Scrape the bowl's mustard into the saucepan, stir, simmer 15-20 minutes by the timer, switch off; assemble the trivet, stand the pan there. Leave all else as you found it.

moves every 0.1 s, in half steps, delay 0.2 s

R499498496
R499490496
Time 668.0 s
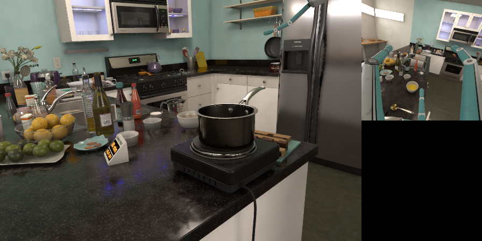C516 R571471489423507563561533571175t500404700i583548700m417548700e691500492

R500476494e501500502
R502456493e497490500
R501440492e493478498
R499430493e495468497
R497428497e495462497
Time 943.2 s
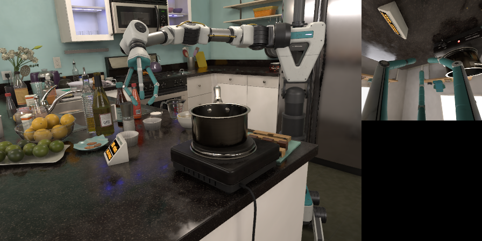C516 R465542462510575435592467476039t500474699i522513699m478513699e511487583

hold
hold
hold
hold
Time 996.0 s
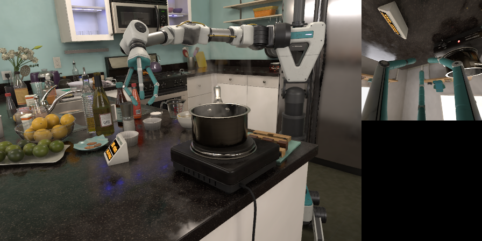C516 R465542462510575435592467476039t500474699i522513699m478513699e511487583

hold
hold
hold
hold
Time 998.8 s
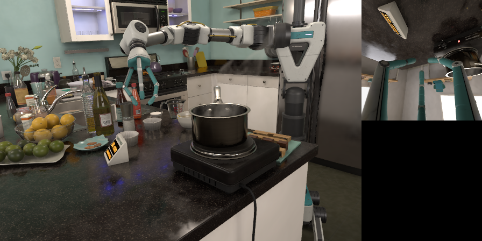C516 R465542462510575435592467476039t500474699i522513699m478513699e511487583

hold
hold
hold
R513508503497498497500
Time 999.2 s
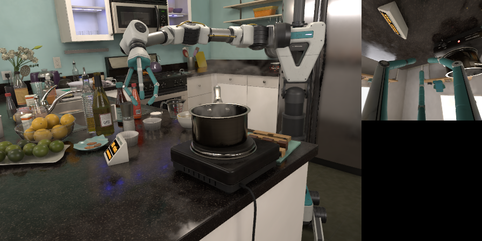C516 R465542462510575435592467476039t500474699i522513699m478513699e511487583

R522524502495498493500
R538550500490494487500
R551574501487492479500
R567598500482488472500
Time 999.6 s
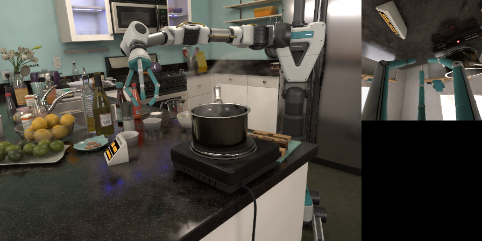C516 R467545461512574434591465478039t500474699i522513699m478513699e511489584

R574610498479488469500
R577614498479488469500
R572610494479488472500
R564598488482490475500
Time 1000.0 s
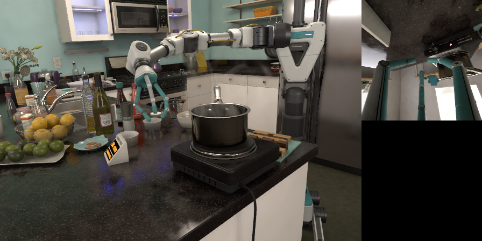C516 R478560460527564428586450487039t500474699i522513699m478513699e510501587

R553584479487492481500
R540566471492496488500
R532548464
R528528466
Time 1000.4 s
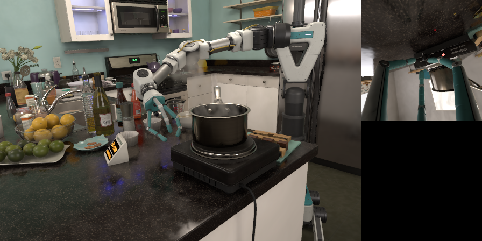C516 R488576458539553425579438497039t500474699i522513699m478513699e512513583

R526514472
R522504479
R519500487
hold
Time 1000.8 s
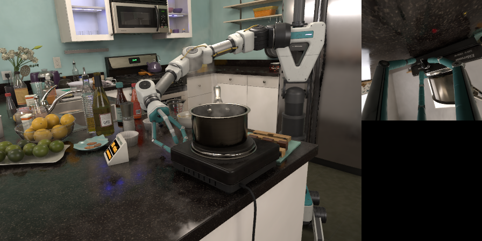C516 R492581452540552424578437498039t500474699i522513699m478513699e515517578

hold
hold
Rt500502500i498499500m502499500
Rt500504500i496497500m504498500
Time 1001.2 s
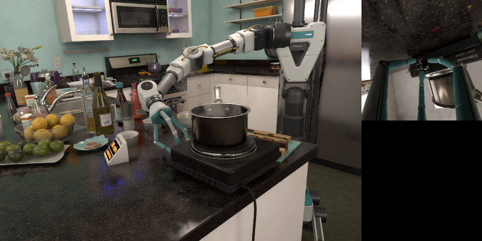C516 R493581450540552424578437498039t500474699i522513699m478513699e515517577

Rt500504500
Rt500504500i496498500m504498500
Rt500504500i496498500m504498500
Rt500504500i496498500
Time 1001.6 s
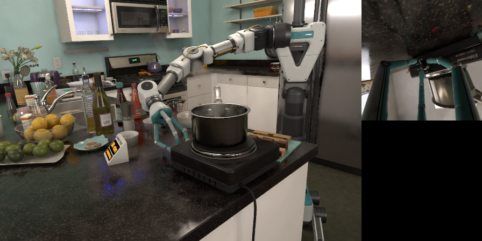C516 R493581450540552424578437498030t500479699i519510699m481511699e515517577

Rt500504500i496498500m504498500
Rt500504500i496498500m499500500
Rt500501500i498499500m501499500
Rt500506498i491495497m510495497
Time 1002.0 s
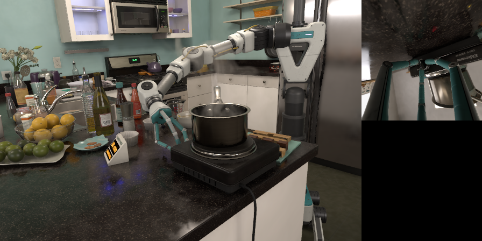C516 R493581450540552424578437498022t500483699i515508700m484509700e515517577

R506496502499500502500m510495497
R506496502496496507500t500506498i491495497m510495497
R506496502494492513500i491496497
R506496499487482525500
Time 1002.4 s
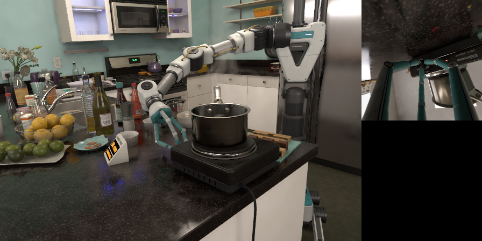C516 R493581450540551424578437498018t500486698i514507699m485508699e515517578

R507498501481474536500
R507498501476468545500e507508488
R506498502474466551500t500504499i490495496m511498497
R506498502473464555500t500502500i492495497m510500498
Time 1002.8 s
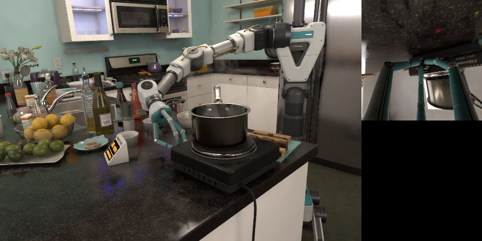C516 R493581450540551424586450511016t500488698i513507699m485504699e515517577

R506498502472464557500m510501498
R506500502472462557500t500501500
R507500504473462555500
R507502504473462555500t500503499i492494497m512502498
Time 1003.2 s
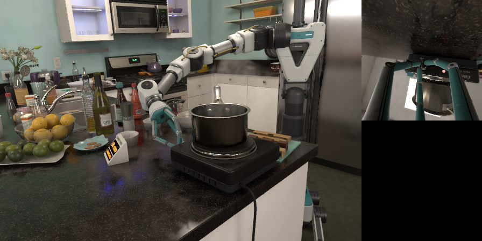C516 R493580450539551424592480534013t500490698i511508699m484500698e515517578

R507502504473462555500t500503499i491493497m513503498
R506502502473464555500t500504499i489492496m514503497
R506502502474466551500t500505499i488490495m516503497
R506502502479472542500t500506498i486488494m517504497
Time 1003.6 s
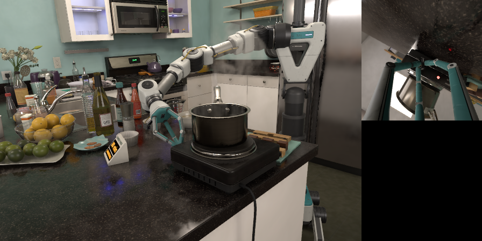C516 R493580450540551424583514553011t500492697i510509699m485496697e515519578

R506502502486478530500t500507497i486485493m518505496
R506504502493488518500t500509497i486483493m517506497
Rt500510496i485481491m517507497
R506502502499498504500t500511496i485479491m517507497
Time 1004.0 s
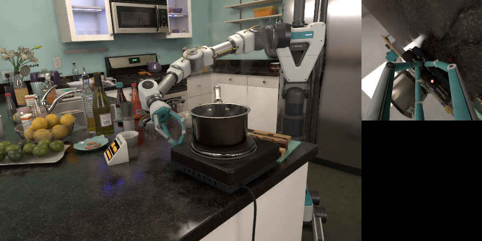C516 R493580450540551424569538561010t500493697i507511699m489493696e515520578

Rt500512496i484477490m518507497
Rt500513495i484475489m519507496
Rt500515494i483474488m520507496
Rt500507497i490488495m509501498
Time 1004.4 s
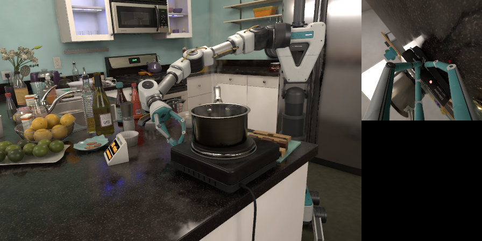C516 R493580450540551423567541562009t500493697i507511699m490492695e515520579

Rt500500501i500501500m499500500
Rt500499500i501501500m499501500
Rt500498500i502500500m498502500
R507500501t500498499i503500500m498503500
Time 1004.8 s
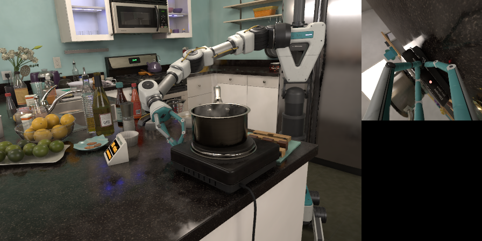C516 R493580450540551423567541562011t500492698i506512699m489491695e515520579

Rt500497500i503501500m497504501
Rt500490501i510502500m490512503
Rt500487502i512502500m486521505
Rt500489502i510501501m485523506
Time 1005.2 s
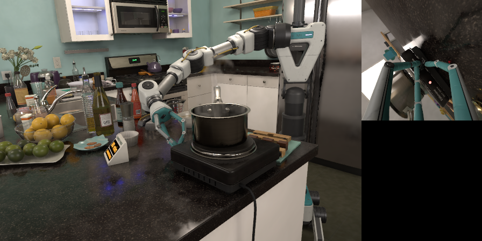C516 R493581450540551424567541562016t500488697i510513699m487491694e515520579

Rt500494501m490522504
Ri502499500m500507501
Ri501499500m503502500
Rt500499500m504498500
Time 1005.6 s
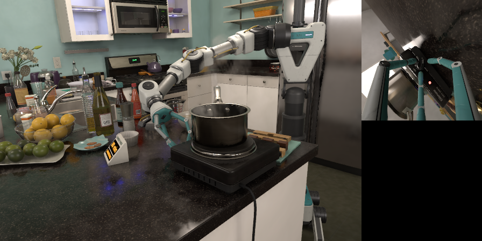C516 R494581450540551424567540562042t500475699i521514700m473516700e515520579

Ri501500500m503497499
hold
Rm501498500
hold
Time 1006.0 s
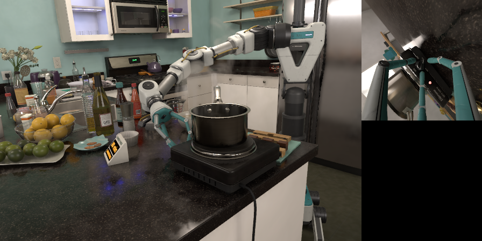C516 R494581450540551424567540562040t500474699i522513700m477515699e515520579

hold
hold
hold
R502496504
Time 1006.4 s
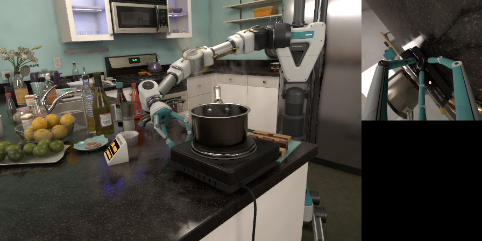C516 R494581450540551424567540562039t500474699i522513700m477513700e515520579

hold
hold
hold
R502494507
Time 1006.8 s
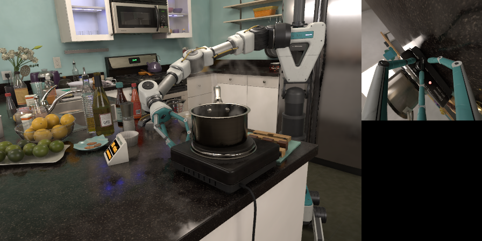C516 R493581450540551424567540562039t500474699i522513700m477513700e515520579

R495494512501500498500t500501500i499499500m502499500
R489492520504504493500t500504499i494496498m506496498
R485492524508510484500t500501500i499499500m501499500
R487494523515518469500
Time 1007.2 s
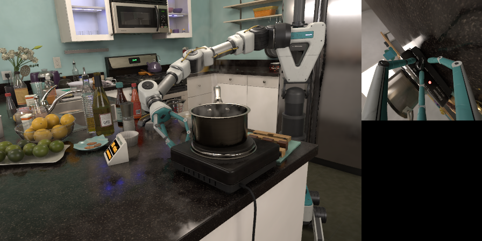C516 R492581451540551424567540562038t500475699i522513699m478513700e515520579

R492496516524528455500
R498498509530534442500
R505498504533538434500
R505498504534542430500
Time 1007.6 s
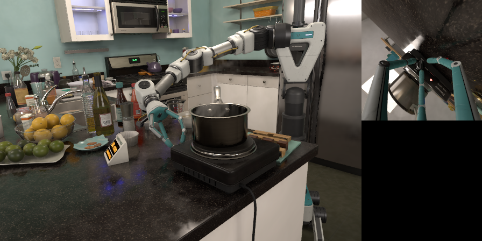C516 R490580454541551424579521557036t500476699i521512699m479512700e515520579

R506498505537544427500
R506498505537544427500
R507498504537542427500
R509500502537544427500
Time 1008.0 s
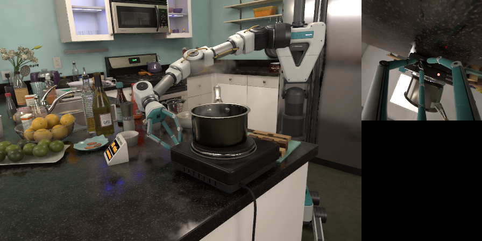C516 R490581454543549424590477537036t500476699i521512699m479512700e516520577

R507500504537544427500
R506500505537544427500e507506488
R506498505536542428500e506504489
R510500500532538436500
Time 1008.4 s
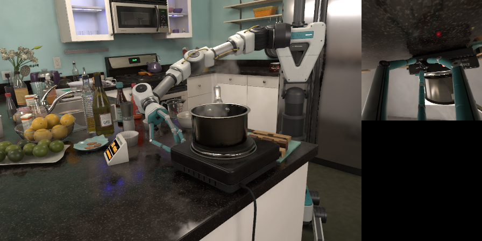C516 R490581454545547423577437507036t500476699i521512699m479512700e516521577

R514500496526532446500
R519502490519522464500
R523500485511514478500
R524500483506506489500
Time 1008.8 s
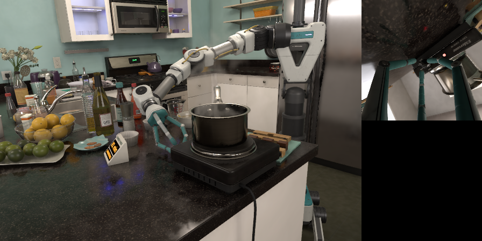C516 R491582454545544422550415481036t500476699i521512699m479512700e516520577

R519500487t500502500i498499500m503498500
R514498493t500504500i496498500m505497500
Rt500504500i496498500
Rt500504500i496498500m505497500
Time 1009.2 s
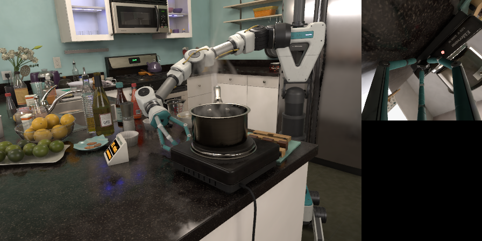C516 R494582451545544422543413475033t500477699i520511699m481511700e517521575

Rt500504500i496498500m500500499
Rt500504500i496498500m500501499
Rt500504500i496498500
Rt500504500i501500500m500501500
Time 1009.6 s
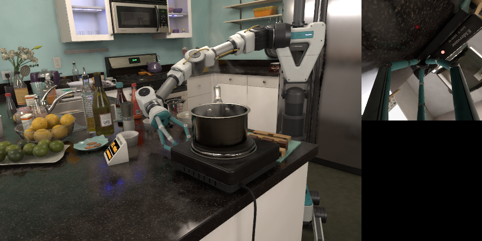C516 R494582450545544422543413476025t500482699i515509700m482510700e517521575

Rt500504500
Rt500504500
Rt500504500
Rt500504500i499500500
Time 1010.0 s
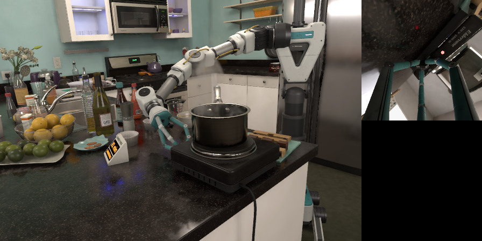C516 R494582450545544422543413475022t500487699i516509700m481511699e517521575

Rt500505500
Rt500505500
Rt500506500
Rt500507499
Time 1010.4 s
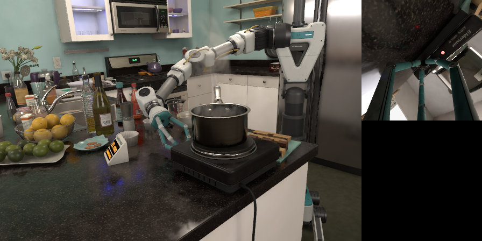C516 R494582450545544422543413475020t500490700i516509700m481511699e517521575

Rt500512495i486492495m514492496
Rt500514493i483490493m517490494
Rt500511494i488493495m514492495
R503494503496498505500t500511496i487495496m515492495
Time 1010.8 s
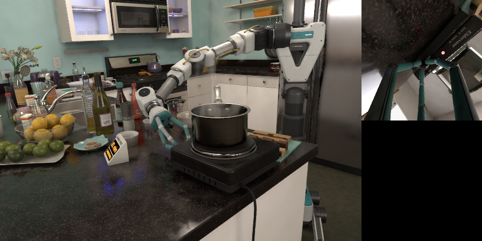C516 R494583450545544422543413475016t500493700i514507699m482510699e517521575

R503494503491494514500t500512496i487497496m517491494
R503494503484486529500t500513495i485498495m519490493
R504494501477478541500t500514495i484497495m520489493
R503494500471472551500t500514494i484493494m520490493
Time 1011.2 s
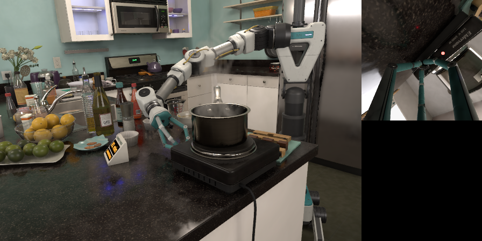C516 R494583451545544422546414478014t500494699i512504698m482510699e517521576

R503494500468470554500
R504494498473474545500t500515494i484494494
R504492501482482534500t500516493i484494493m524490492
R507492501489488520500t500517493i483494493m526490492
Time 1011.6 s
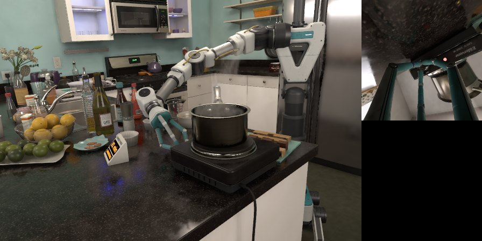C516 R494583450544544422569428499012t500494699i509502697m479508699e517522575

R507492504495494512500t500517492m528490491
R509492502t500512494i492499497m521494494
Rt500507497i499502500m514498497
Rt500506498i501503501m512499498
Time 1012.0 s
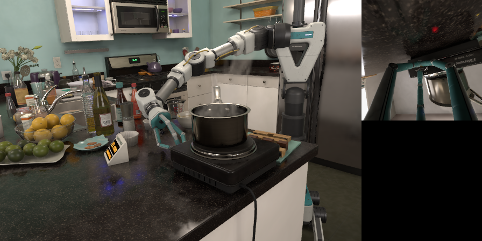C516 R494583450544543421576436508010t500494699i505500696m478507699e517523576

hold
hold
hold
hold
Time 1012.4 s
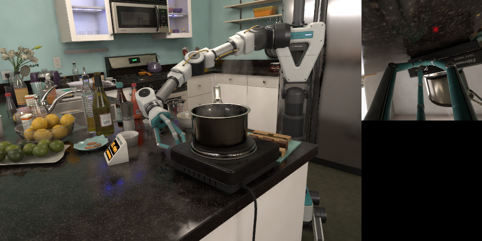C516 R494583450544543422577436508012t500493700i507500696m479508699e517522576

Rt500508497i497503500m512497498
Rt500504498i499501500m506498499
Rt500499500i500499500m500500501
Ri501501500m499501500
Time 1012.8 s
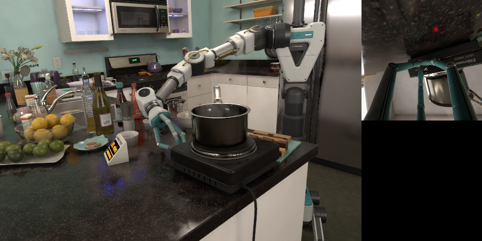C516 R494583450544544422577437508012t500493700i507500696m479508699e517522576

Rt500499500i501502500m499502500
Rt500499500i502503501m498502500
Rt500498500i502503500m498502500
Rt500487499i510508501m493506500
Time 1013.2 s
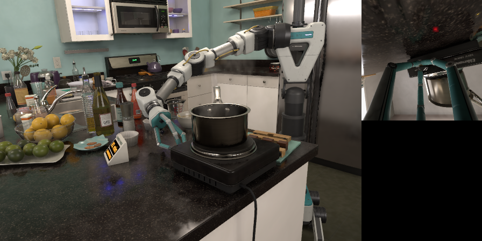C516 R494582450544544422577437508016t500490700i509500696m477509699e517522576

Rt500481499i511510502m493507500
Rt500485499m496505500
Rt500496500i504504502m501502501
Rt500503500i501502501m503500500
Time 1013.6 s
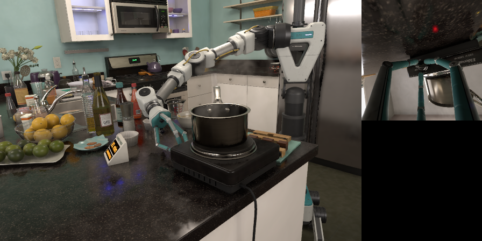C516 R494582450544544422577437508041t500474699i519509698m470515699e517522575

Rm504499500
Ri500501500m504498500
Rm504498500
R505496504m504498500
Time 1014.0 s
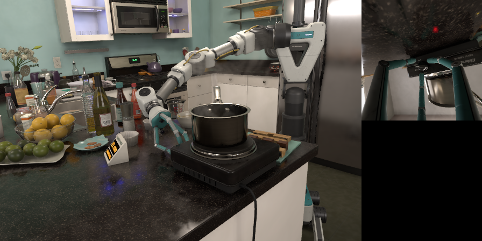C516 R494582450544544422577437508041t500475699i521512699m473516699e517522575

Rm503498500
R503496505
R501496508
R494492516
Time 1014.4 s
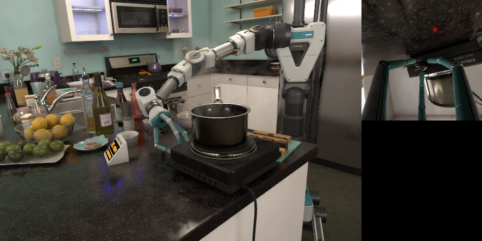C516 R494582450544544422577437508038t500475699i521512699m478513699e517522575

R487484528
R477474541500500503500
R464454550502500510500
R453436552508502519500
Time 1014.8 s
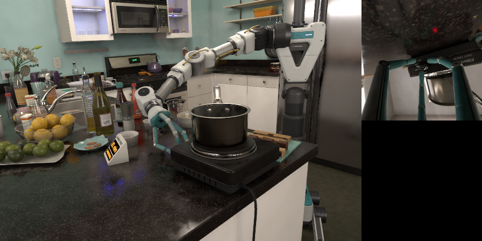C516 R492581452544544422577437508037t500475699i521512699m478513699e516521578

R436418546512504530500
R427410538515504538500
R421408531519504544500
R419408526520504545500
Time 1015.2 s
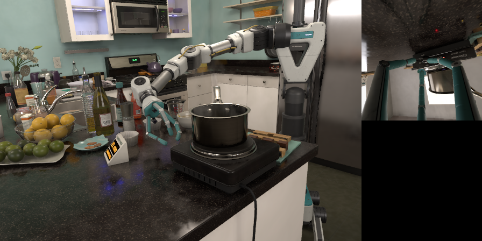C516 R483572460538552423584446505037t500475699i521512699m478513699e511511586

R420412525520504545500
R427418526517504542500
R441434521515502535500
R458450517511502527500e503466484
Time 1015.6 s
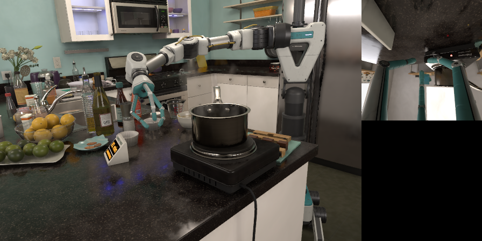C516 R468559464522567429595468498037t500475699i521513699m478513699e510499587

R477468509e507478485
hold
hold
hold
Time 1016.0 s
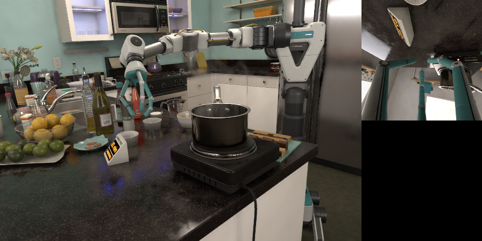C516 R460552467511573433598482496037t500475699i521513699m478513699e510494586

hold
hold
hold
hold
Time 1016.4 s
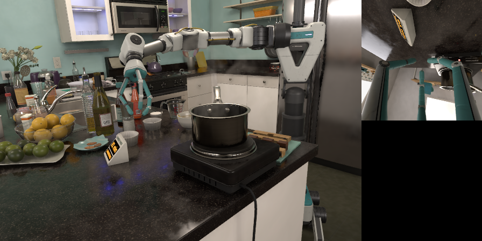C516 R460552467510573433598482496037t500475699i521513699m478513699e510494586

hold
hold
hold
hold
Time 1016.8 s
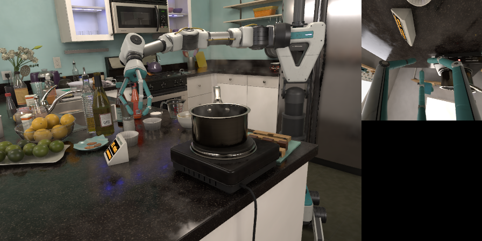C516 R460552467510573433598482496037t500475699i521513699m478513699e510494586

hold
hold
hold
hold
